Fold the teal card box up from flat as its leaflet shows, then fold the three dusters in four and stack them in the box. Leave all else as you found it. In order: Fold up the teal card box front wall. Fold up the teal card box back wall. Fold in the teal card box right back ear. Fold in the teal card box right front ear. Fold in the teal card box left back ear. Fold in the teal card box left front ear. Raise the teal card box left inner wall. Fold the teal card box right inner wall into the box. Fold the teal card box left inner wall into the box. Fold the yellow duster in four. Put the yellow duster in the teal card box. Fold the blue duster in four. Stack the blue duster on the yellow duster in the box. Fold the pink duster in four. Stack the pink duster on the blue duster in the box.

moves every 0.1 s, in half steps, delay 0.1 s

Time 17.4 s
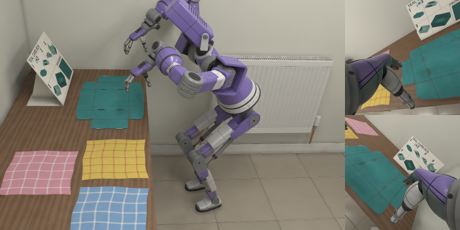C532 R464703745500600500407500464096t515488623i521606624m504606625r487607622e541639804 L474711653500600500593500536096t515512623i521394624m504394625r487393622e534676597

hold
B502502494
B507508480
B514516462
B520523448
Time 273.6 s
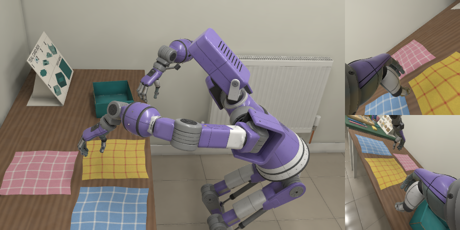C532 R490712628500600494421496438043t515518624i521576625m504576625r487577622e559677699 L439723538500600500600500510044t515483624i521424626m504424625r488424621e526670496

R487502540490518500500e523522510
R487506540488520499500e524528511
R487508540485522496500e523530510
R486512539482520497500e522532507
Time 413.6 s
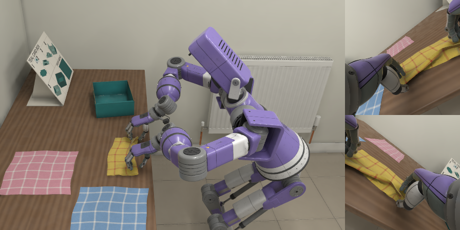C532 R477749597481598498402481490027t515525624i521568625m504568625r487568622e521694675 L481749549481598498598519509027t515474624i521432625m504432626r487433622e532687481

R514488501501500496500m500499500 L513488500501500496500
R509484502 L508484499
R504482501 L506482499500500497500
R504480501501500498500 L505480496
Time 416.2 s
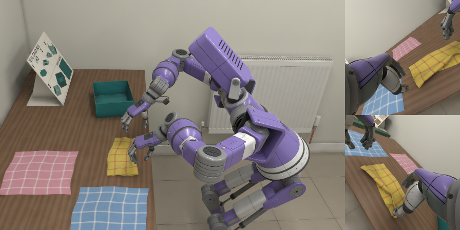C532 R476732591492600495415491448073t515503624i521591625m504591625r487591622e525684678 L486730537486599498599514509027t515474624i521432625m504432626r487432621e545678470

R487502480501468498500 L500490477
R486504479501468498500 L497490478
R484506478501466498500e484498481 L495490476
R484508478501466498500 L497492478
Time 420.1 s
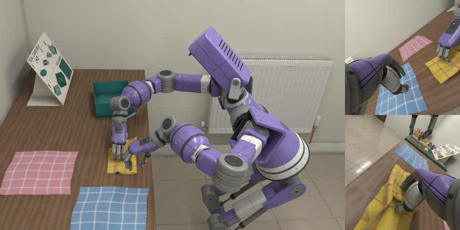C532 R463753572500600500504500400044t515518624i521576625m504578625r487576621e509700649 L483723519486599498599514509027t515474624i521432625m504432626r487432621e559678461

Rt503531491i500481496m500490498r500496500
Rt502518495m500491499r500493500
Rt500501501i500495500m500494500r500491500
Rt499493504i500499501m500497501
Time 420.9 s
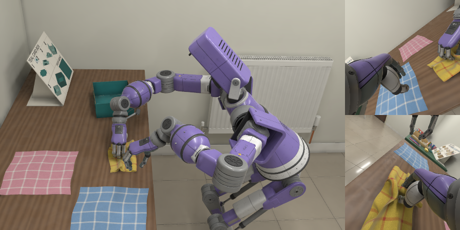C532 R463753571500600500504500400012t516536622i521560624m504565624r487561622e509700649 L483723519486599498599514509027t515474624i521432625m504432626r487432621e559678461

Rt499496501i500502501r500499500
Rt499496502r500499500
Rt500496501i500502501
Rt500496501r500499500
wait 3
Rt500506499i500497500m500497500
Rt502517495i500491498m500494499
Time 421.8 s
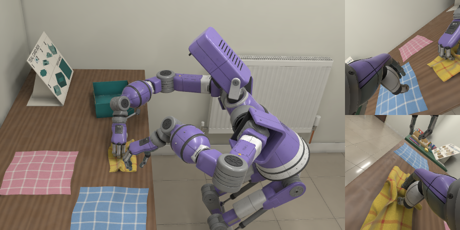C532 R463753571500600500504500400015t515533623i521561624m504565624r487559622e509700649 L483723519486599498599514509027t515474624i521432625m504432626r487432621e559678461

Rt503527489i500485494m500491497r500499500
R502508501t503523489i499486494m500492497r500498500
R502508501t502521490m500494498r500497500
R500508500
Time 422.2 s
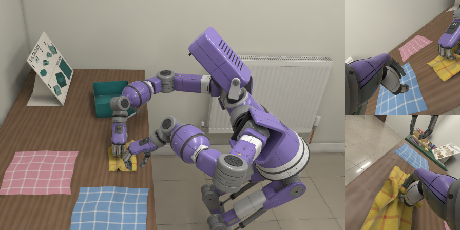C532 R463753572500600500504500400001t516542621i520557624m504558623r487558622e509700650 L483723519486599498599514509027t515474624i521432625m504432626r487432621e559678461

Rt503521490i500485495m501494498r500497500
hold
Rt503522490m501494498
Ri499484494m500493498r501497499
Rt502523489
R502504501i499483493m500493497r500497499
R502494501t503524489m500493497r500497499
R500478503501498498500
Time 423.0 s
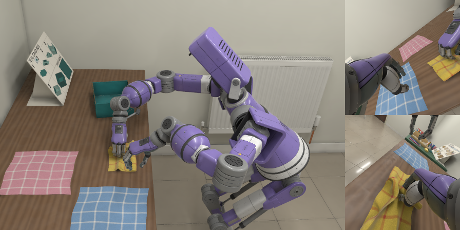C532 R463753572500600500504500400001t515541622i519557625m504557624r487556622e509700650 L483723519486599498599514509027t515474624i521432625m504432626r487432621e559679461

R499460502r500497500
R500452500t503525488i501482492m501493497
R499452502
R498452503500498500500
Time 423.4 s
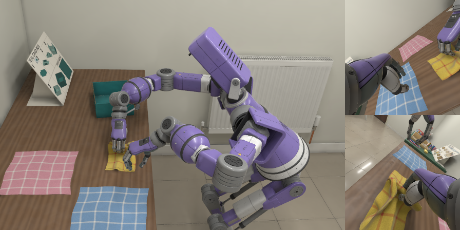C532 R463746572500600500505500400000t515542622i518558625m504556624r487554622e508697650 L483723519486599498599514509027t515474624i521432625m504432626r487432621e559678461

R498452503i503481493
R498454503501498498500e500472497
R496452505m500492497e500470497
R495452506500498500500t502526487r501497499e500474497
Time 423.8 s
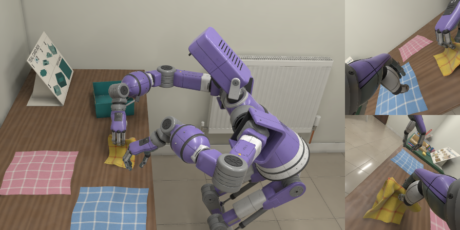C532 R463735573501600501506501400001t517541622i523557626m505556624r487554622e508691649 L483724519486599498599514509027t515474624i521432625m504432626r487432621e559679461

R495454506500498500500i497481492e499478494
R495454506500498500500m500492496e499478494
R495454506500498500500m500491496r500497499e501478496
R494454508500496500500t500527487e499478492
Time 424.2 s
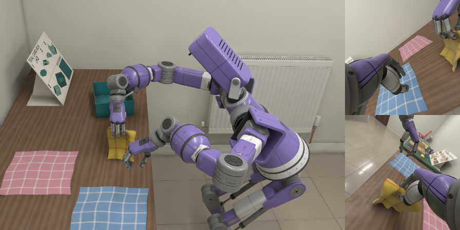C532 R462725574500600500507500400001t519541623i526556626m504556625r488554623e508686648 L483724519486599498599514509027t515474624i521432625m504432626r487432621e559679461

R493454510
R493462510
R494470508500498500500
R496482505
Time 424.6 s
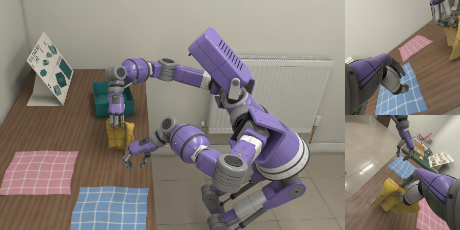C532 R460716576500600500509500400000t519541623i526556626m503556625r487554622e508683647 L483723519486599498599514509027t515474624i521432625m504432626r487432621e559679461

hold
hold
hold
hold
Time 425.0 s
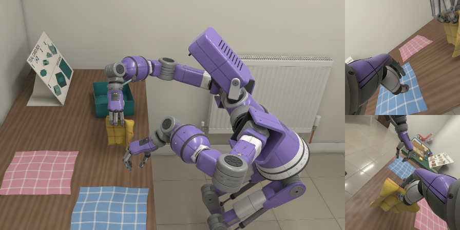C532 R460715577500600500510500400000t519541623i526556626m503556625r487554622e508682647 L483723519486599498599514509027t515474624i521432625m504432626r487432621e559679461

hold
hold
hold
hold
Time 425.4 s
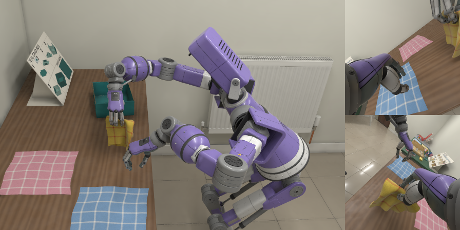C532 R460715577500600500510500400000t519541623i526556626m503556625r487554622e508682646 L483723519486599498599514509027t515474624i521432625m504432626r487432621e559679461

hold
hold
hold
hold
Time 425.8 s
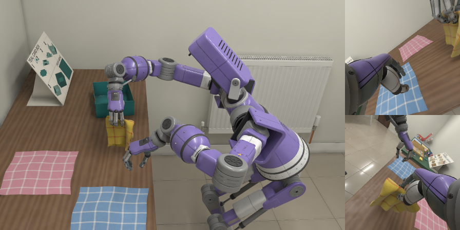C532 R460715577500600500510500400000t519541623i526556626m503556625r487554622e508682646 L483723519486599498599514509027t515474624i521432625m504432626r487432621e559679461

hold
hold
hold
B500499500
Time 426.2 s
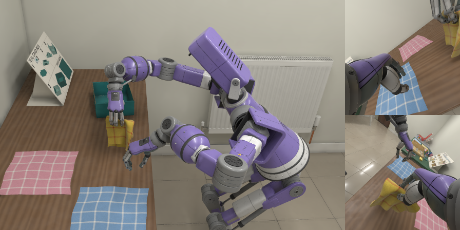C532 R460715577500600500510500400000t519541623i526556626m503556625r487554622e508682646 L483723519486599498599514509027t515474624i521432625m504432626r487432621e559679461

B501496500
B502491500
B504486500
B505481500
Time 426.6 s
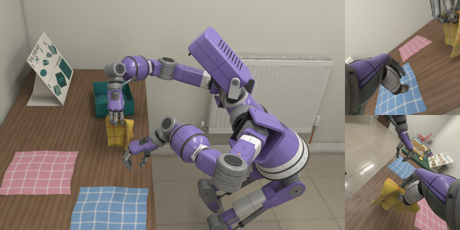C532 R459715579500600501510501400000t519541623i526556626m503556625r487554622e507682650 L482724522486599498599514509027t515474624i521432625m504432626r487432621e558679464

B506477500
L500500500 B507473500
B508469500
B508466500
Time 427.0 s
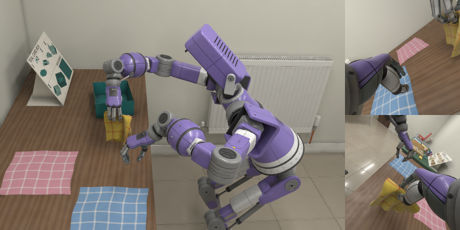C532 R455715589500600501510500400000t519541623i526556626m503556625r487554622e503682660 L478723531486599498599514509027t515474624i521432625m504432626r487432621e554679475

B509464500
B509463500
B510462500
B510462500
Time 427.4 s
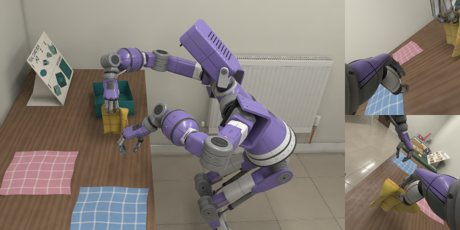C532 R450715604500600501510500400000t519541623i526556626m503556625r487554622e498682676 L473724546486599498599514509027t515474624i521432625m504432626r487432621e549679490

B510463500
B509464500
B509465500
B508467500
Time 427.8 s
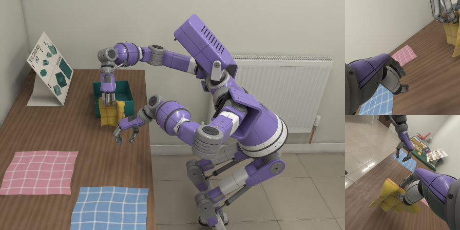C532 R445715619500600500510500400000t519541623i526556626m503556625r487554622e492682691 L467724562486599498599514509027t515474624i521432625m504432626r487432621e543679505

B507471500
B506475501
B505479500
R501500498 B504483500
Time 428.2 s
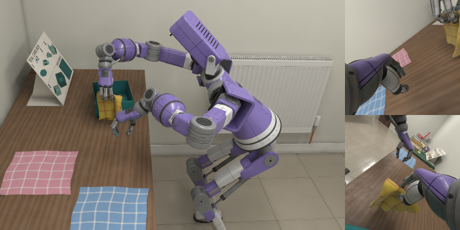C532 R440715630500600500510500400000t519541623i526556626m503556625r487553622e488682701 L463723573486599498599514510027t515474624i521432625m504432626r487432621e539679516

B503488500
B502493500
hold
hold
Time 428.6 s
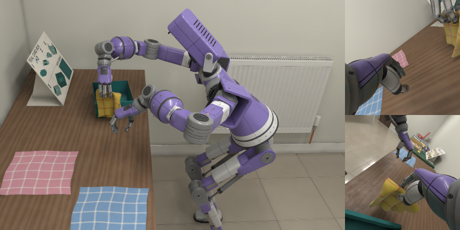C532 R439715635500600500510500400000t519541623i526556626m503556625r487553622e487682705 L462723578486599498599514509027t515474624i521432625m504432626r487432621e538679519

hold
R500480500500498500500
R499460504
R500440507500496500500
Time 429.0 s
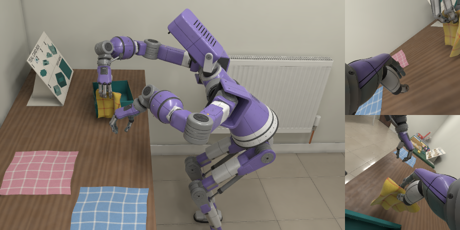C532 R439713635501600500510500401000t519541623i526556626m503556625r487553622e487682704 L462724577486599498599514509027t515474624i521432625m504432626r487432621e538679519

R500432513500494500500
R502442521499494502500
R504458531499494502500
R513470550500494500500e513486532
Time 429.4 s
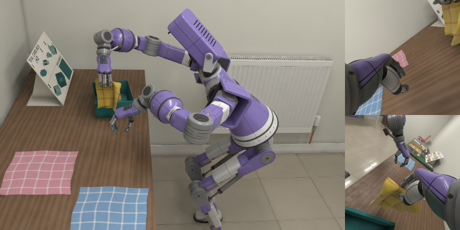C532 R439700638500600500514500401000t520541623i526556626m503556625r487553622e488675703 L462723577486599498599514509027t515474624i521432625m504432626r487432621e538679519

R521476566501494498500e518490549
R519484577501494498500e521498556
R513490580500494500500e518500549
R502496577500494500500
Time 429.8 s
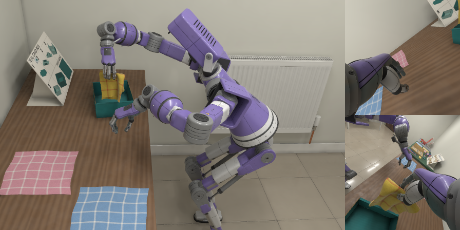C532 R443695652500600500519500402000t520541623i526556626m503556625r487553622e492674714 L462723577486599498599514509027t515474624i521432625m504432626r487432621e538678519

R493500572
R485496569500498500500
R481502571501498498500
R479502572501496498500
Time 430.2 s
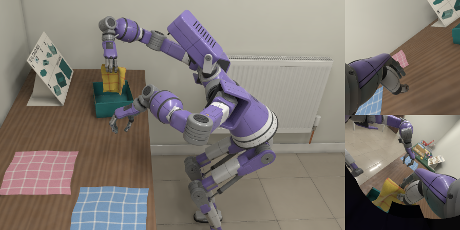C532 R442695666499600500521500402000t520541623i526556626m503556625r487553622e493675718 L462723577486599498599514509027t515474624i521432625m504432626r487432621e538679519

R479504572e503492500
R480506573
R482508574502498501500t500528487
R483520570
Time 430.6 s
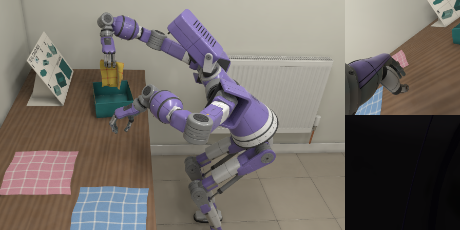C532 R437696683500600499523499403000t520541623i526556626m503556625r487553622e494674717 L462723577486599498599514509027t515474624i521432625m504432626r487432621e538679519

R484530561r500497499
R488544546t499528486i493481491
R492554531i493480491m501491496r501496499
R497554518r501497499
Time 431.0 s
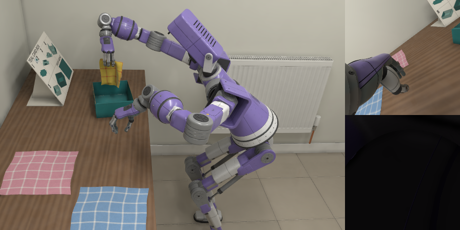C532 R434702694500600500524500403000t519541623i525557626m503556625r487553622e493676717 L462724577486599498599514509027t515474624i521432625m504432626r487432621e538679519

R498544509i499478491
R500526503
hold
Rm501491496
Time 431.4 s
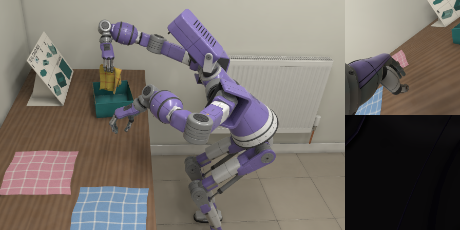C532 R434711696500600500524500403000t518541623i521557626m503555625r487551622e494682721 L462723577486599498599514509027t515474624i521432625m504432626r487432621e538679519

Rr500498500
hold
Rt501529486
hold
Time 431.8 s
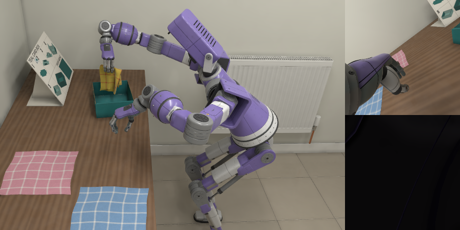C532 R434711696500600500524500403000t518541623i521557626m503555625r487551623e494681721 L462723577486599498599514509027t515474624i521432625m504432626r487432621e538679519

hold
Ri498477490r500498499
hold
Rm501490496
